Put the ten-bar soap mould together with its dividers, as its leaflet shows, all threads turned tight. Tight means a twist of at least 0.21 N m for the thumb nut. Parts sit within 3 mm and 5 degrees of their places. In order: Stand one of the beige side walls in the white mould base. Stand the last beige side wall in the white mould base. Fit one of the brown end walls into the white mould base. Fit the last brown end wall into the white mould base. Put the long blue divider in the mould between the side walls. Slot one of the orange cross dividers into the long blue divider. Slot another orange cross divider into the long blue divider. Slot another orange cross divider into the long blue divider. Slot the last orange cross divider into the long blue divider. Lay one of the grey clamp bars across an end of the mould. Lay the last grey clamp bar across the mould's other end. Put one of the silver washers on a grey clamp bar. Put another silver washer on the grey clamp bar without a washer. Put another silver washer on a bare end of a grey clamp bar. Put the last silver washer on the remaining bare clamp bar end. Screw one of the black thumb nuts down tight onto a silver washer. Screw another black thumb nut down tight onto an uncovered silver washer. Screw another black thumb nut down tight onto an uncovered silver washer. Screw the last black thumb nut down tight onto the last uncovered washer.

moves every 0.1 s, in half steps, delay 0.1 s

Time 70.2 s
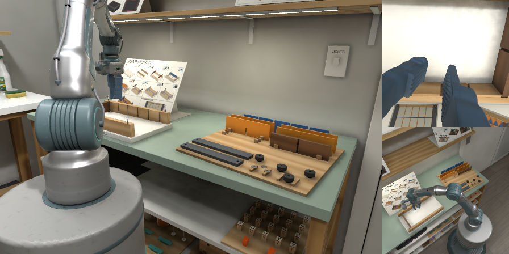C517 R419559543498600502438497578026e426459455

R612496441500526497497
R613496441499526497500
R613498443499526497500
R613498444498526499500
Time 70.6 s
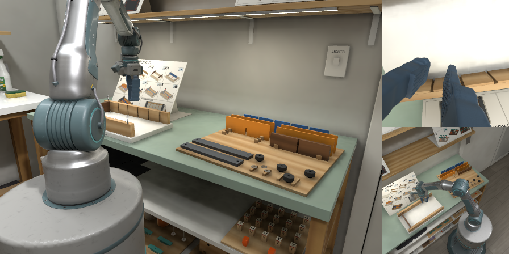C517 R444559530499600502455498589023e435453443

R613498442498526499500
R613498441499526497500
R613498441499526497500
R612498442499526497500
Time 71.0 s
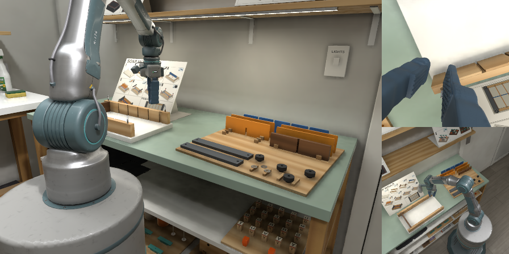C517 R467559518499600502473498596023e442451437

R613498445499526498500
R613498444499524498500
R612498443498524498500
R611498443498526498500
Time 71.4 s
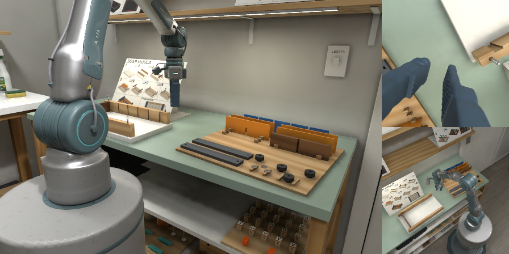C517 R490559507500600501490499600023e449450433

R612498444500526498500
R613498443500526498500
R614498444498526498500
R614498443498526498500
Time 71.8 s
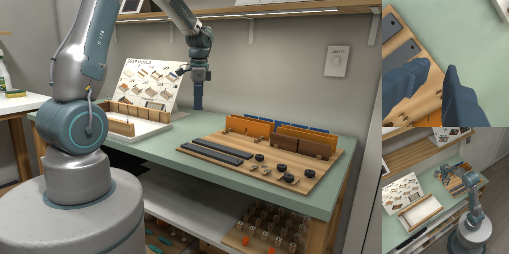C517 R513559496500600502509499600023e458452431

R613498445498526498497
R611498444500526498497
R612498445500526498500
R612498443500526498500
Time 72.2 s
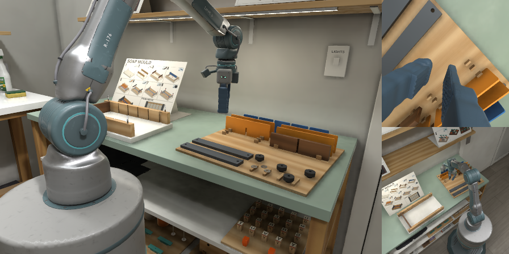C517 R533559486500600502525499597020e466454430

R611498444498526499500
R612498445499526496500
R612498446499526496500
R611498444499526498500
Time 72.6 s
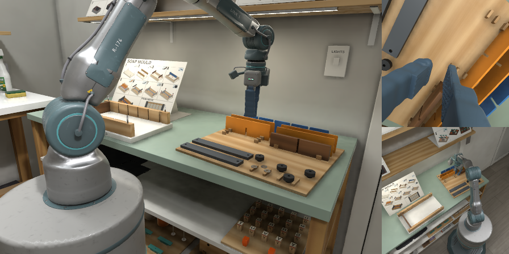C517 R559559473500600501544499590020e481461429

R611498445499526498500
R611500445499524498500
R607502445499524498500
R589520454499520498500
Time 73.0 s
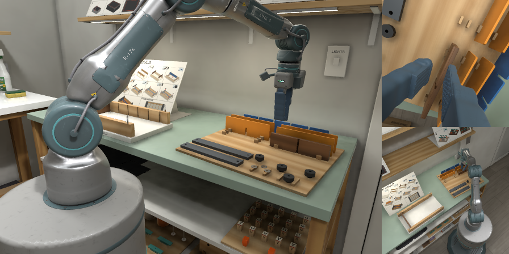C517 R582560462500600501560500580020e497472427

R565538467499516498500
R532542482
R509534495
R497516500500500497500
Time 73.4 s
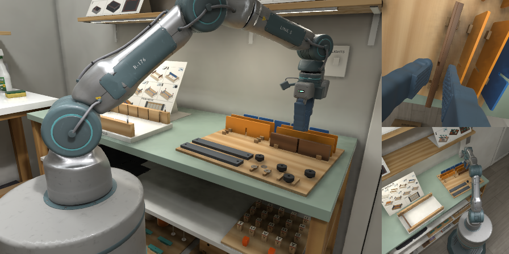C517 R591567457500600500565500576020e504479426

hold
R499498498
hold
hold
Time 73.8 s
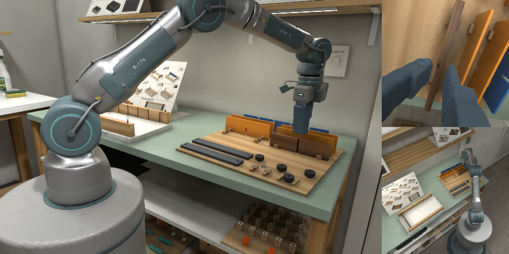C517 R591569457500600500565500576020e504480426

hold
R494496500
R493496501
R493496501
hold
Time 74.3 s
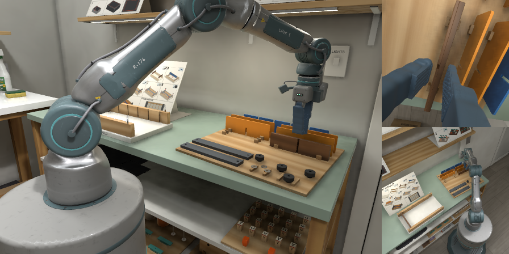C517 R591568458501600500565499576020e504479426

hold
R497512497
R497526497
R496538498
R497536500
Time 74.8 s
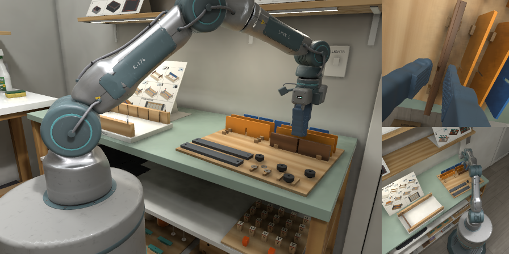C517 R591572457500600500565500576020e505480427

R496530498
R497520497500500500480
R499510498
R497502500
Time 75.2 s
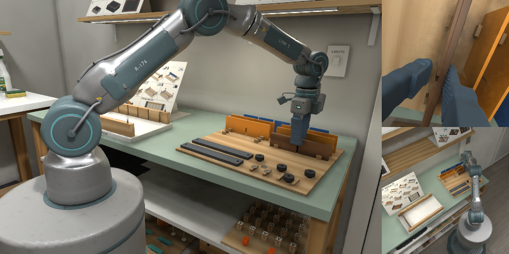C517 R590578457500600500565500576020e506482427

hold
hold
hold
R499492498
R499476498
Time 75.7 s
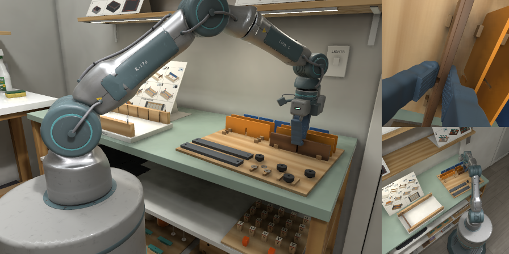C517 R590579457500600500565500576011e506482427

R499454498
R497428500
R496416501502498499500
R481424506502484499500
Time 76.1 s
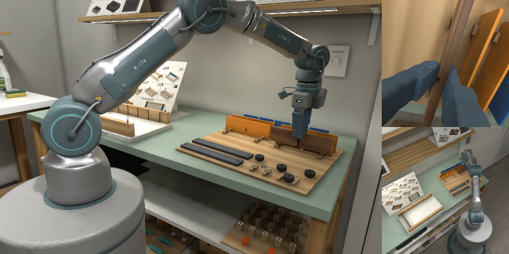C517 R590569458500600500565500576011e503478426

R462448511500464500500
R444470519498446501500
R432484524498434501500
R426490526501430502500
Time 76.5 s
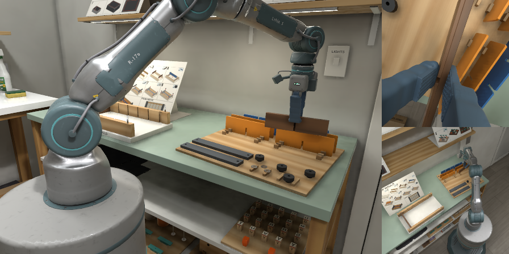C517 R583560461501600500542500591011e495471426

R425492527501428502500
R426490524500426502500
R426492526500426502500
R425490526500426502500
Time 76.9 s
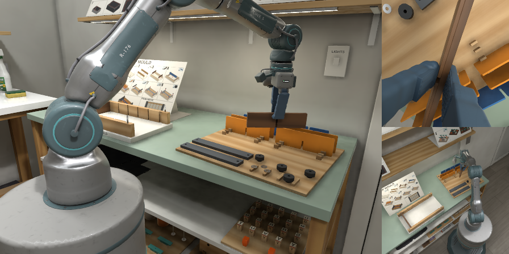C517 R568559466500600500491500600011e485463427

R425492527500426502500
R424490525499428502500
R425490525499428502500
R426490525499426502500
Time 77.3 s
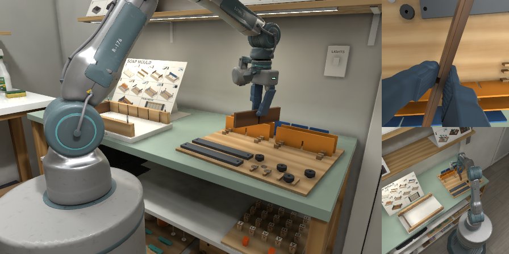C517 R555558471500600500448500585011e478459427

R426492525499426502500
R426492526500426503500
R426490527501426502500
R426492526501428502500
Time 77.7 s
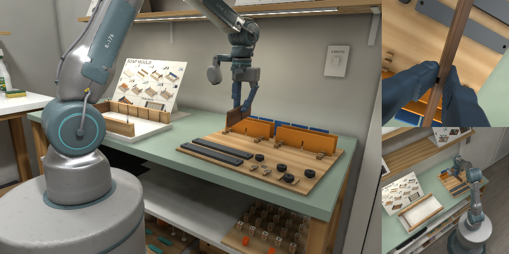C517 R540557476500600499412500547011e469454427

R426492524500428500500
R426492526498426500500
R426490526498426500500
R425490526500426502500
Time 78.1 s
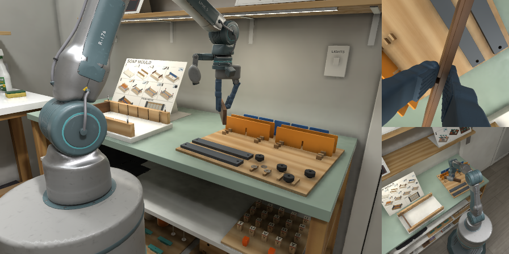C517 R523556483501600498401501490011e458450426

R425492526500428502500
R427492526499428502500
R426492528500426500500
R425492526500426500500
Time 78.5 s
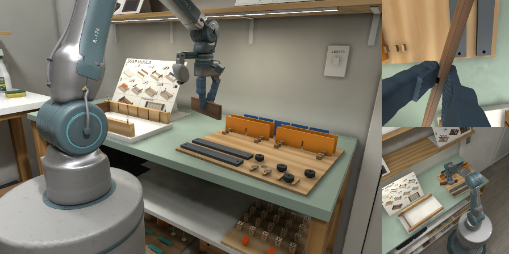C517 R509554488502600498419500442011e451448425

R426490527500426500500
R428492526501428501500
R428492526501428502500
R427494525501428502500
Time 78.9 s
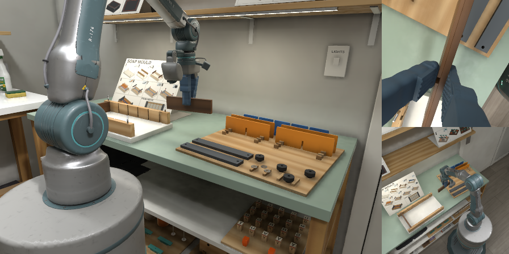C517 R494553494503600499459500409011e445447423

R426496525500426500500
R426498527500426500500
R426498527500426500500
R427498527500428502500
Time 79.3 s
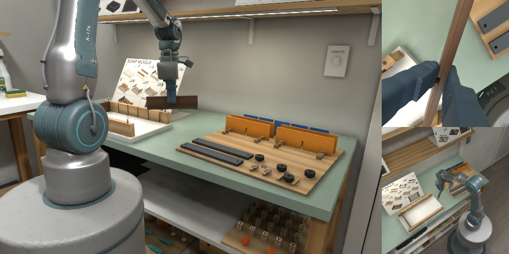C517 R479553500504600500511500401011e440446422

R428496526502428502500
R427498526501428503500
R429500525502428501500
R437514522502436501500
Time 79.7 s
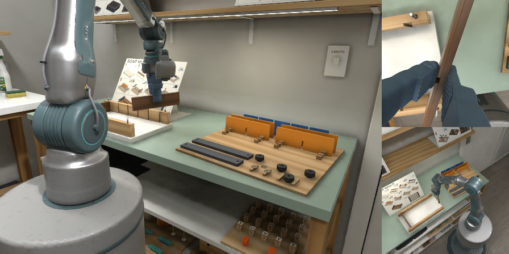C517 R464553505503600502559500419011e437446423

R449528518502448501500
R472536508501470501500
R488532502
R500518497
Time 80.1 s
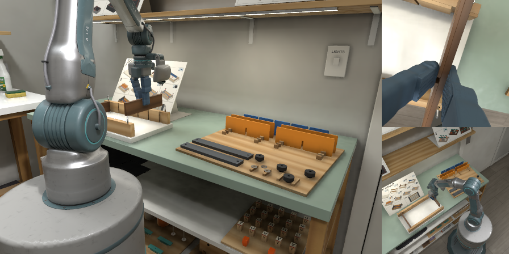C517 R456558508502600503580500440011e436447426

hold
hold
hold
hold
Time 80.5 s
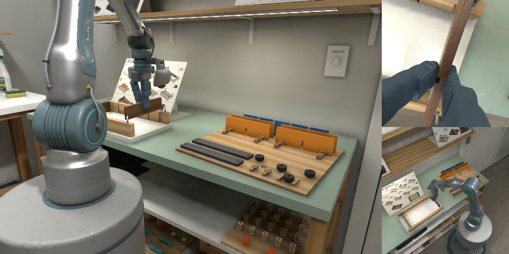C517 R456561508502600503580500441011e437447427

hold
R500498497
R503498498
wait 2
R499498498
hold
R499500498
R499502498499496498500
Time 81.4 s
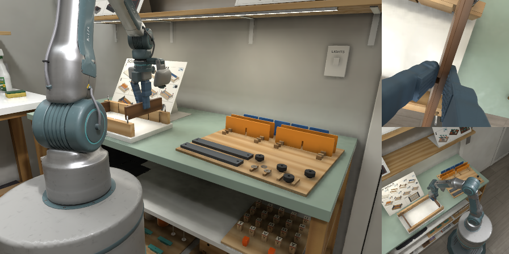C517 R456561508502600503580500441011e437447427

R499502498
R499500498
R499500498
R499506496
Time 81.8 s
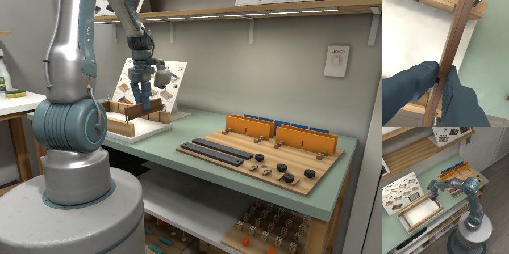C517 R456562509503600503581499442011e437447428

R499506496
R498504494
R497502495498500501500
R498504497495500503500
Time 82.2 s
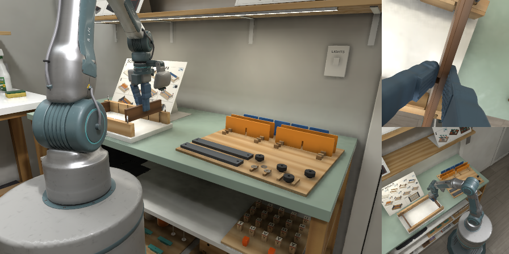C517 R456563508502600502581499442011e437447428

R500510500495500503500
R503520500
R502532499
R500544497
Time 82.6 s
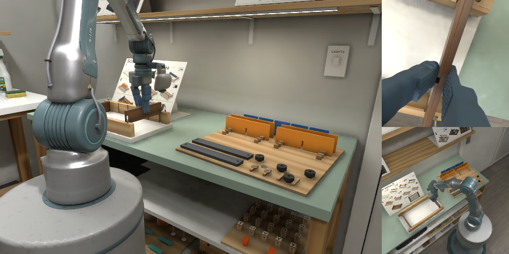C517 R456566508501600500581499442011e438448431

R499546498
R500534500
R500518497
R500506497
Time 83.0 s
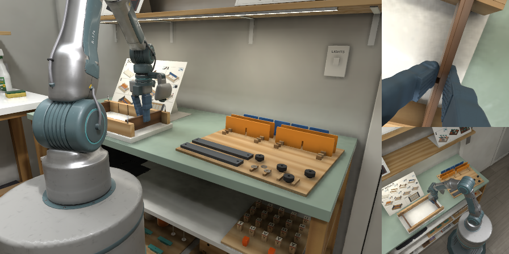C517 R456575508501600500581499442011e439450437

hold
hold
R499498498500500500515
hold
hold
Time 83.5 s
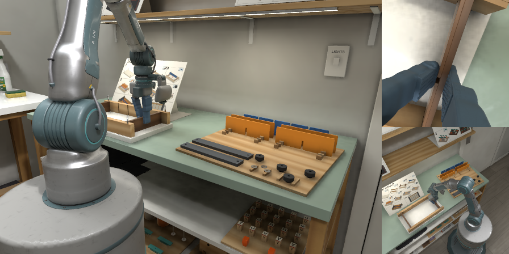C517 R456576508501600500581499442011e439450437

hold
hold
hold
R503490498
R507474495
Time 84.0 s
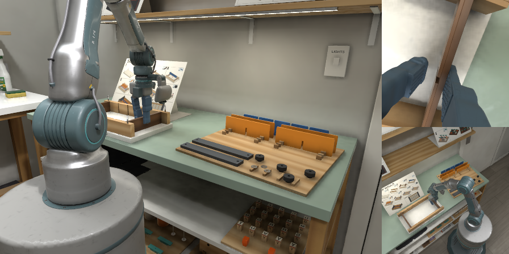C517 R456576508501600500581499442026e439450437

R507452493
R504432495
R517428496500506500500
R541438495499514498500
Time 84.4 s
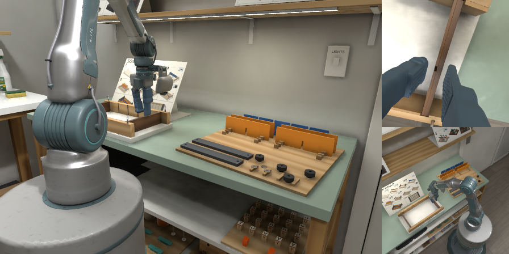C517 R457566508501600500581500442026e438448432

R574460490498526501497
R603482488498538501500
R620496486500544500500
R624500485499546499500
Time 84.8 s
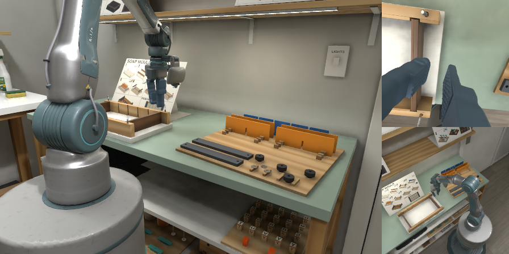C517 R477559506500600500565500424023e444448430

R625498485500546497500
R625500486501546498500
R624500488501546498496
R624500488501546498500
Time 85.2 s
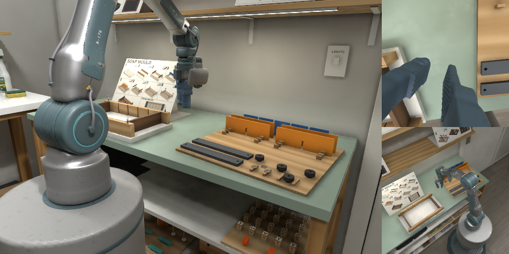C517 R499559503499600500541500409023e451451432

R624500486499546497495
R624500485499546498500
R623500488500546498500
R625500488500546498500
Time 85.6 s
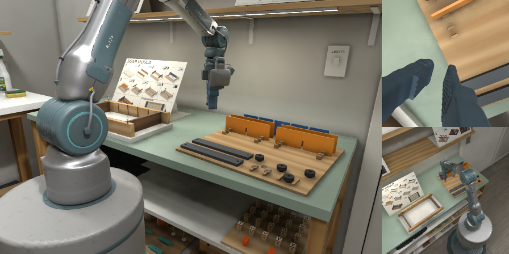C517 R528559501499600500505500400018e467458438

R623500486500546498497
R624500486500546498500
R623500488500546498500
R622500488500546498500
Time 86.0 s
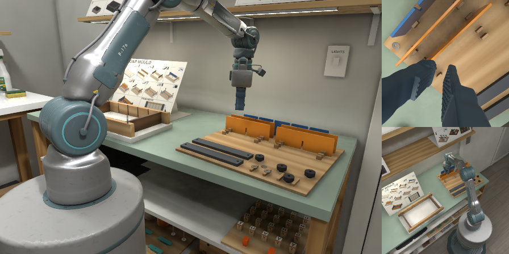C517 R553559498499600500473500404015e483468441

R621500488501546498497
R621498487501546497500
R614504488501542497500
R598516490501536497500
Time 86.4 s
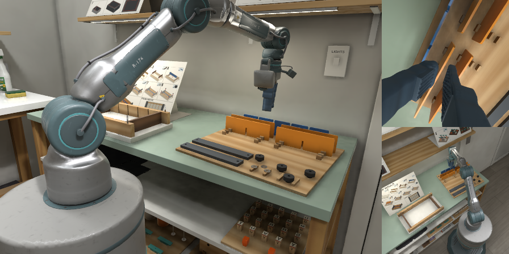C517 R578560496499600500444500417012e499484444

R568524493501526497500
R532528496
R506522500
hold
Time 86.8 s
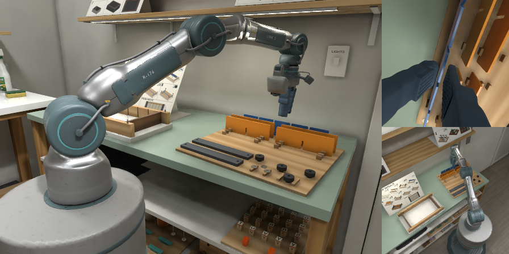C517 R588565495499600500435500424012e506494445

hold
hold
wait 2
R494496500
R492496499
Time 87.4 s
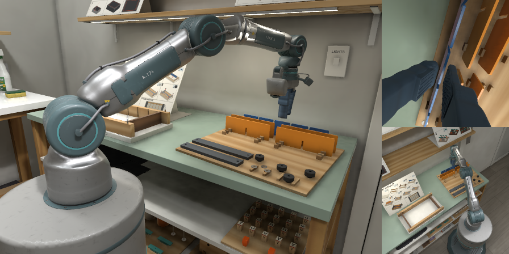C517 R588566495500600501435500424012e506494445

hold
hold
hold
R499512498
R499528498
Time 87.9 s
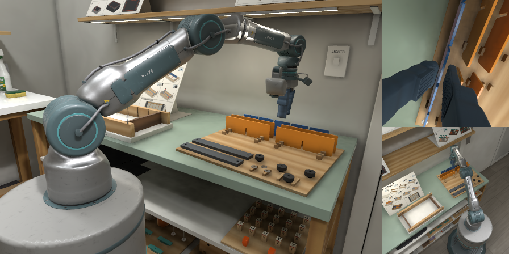C517 R587566495500600501435500424012e506494446

R496540498
R496538498
R496530498
R497522497500500500488
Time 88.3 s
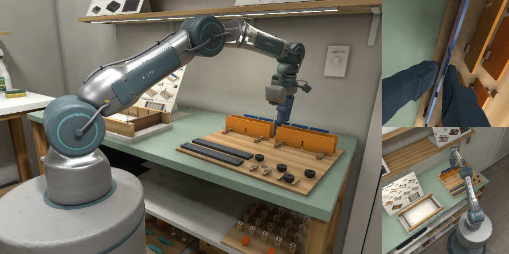C517 R587573495500600501435500424012e506495446

R496510498
R497502500
hold
R496494498
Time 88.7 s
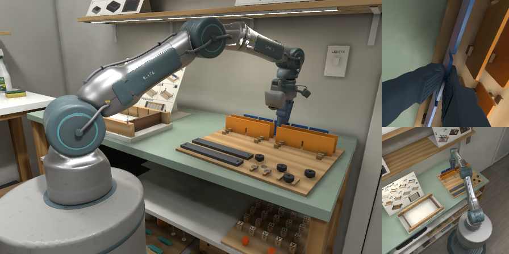C517 R587576495500600501435500424003e507496446

R496476498
R496454498
R497426497500500500500
R493416498
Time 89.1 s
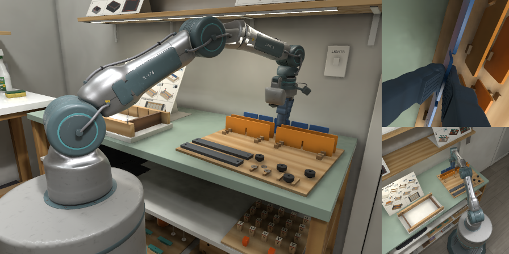C517 R587572495500600500435500424003e506495446

R470424502
R438444508
R404464515
R384476519500498500500
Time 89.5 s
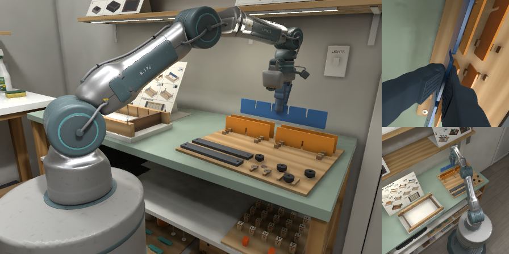C517 R579558497500600501435500424003e497482444

R374484522
R373486524
R373486527498498501500
R373484527
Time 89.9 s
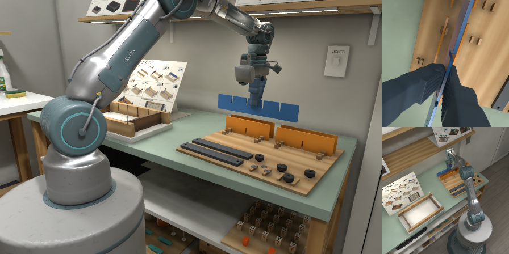C517 R555555501501600501435501424003e480467442

R371484528
R373484529501498502500
R374484530
R374484530
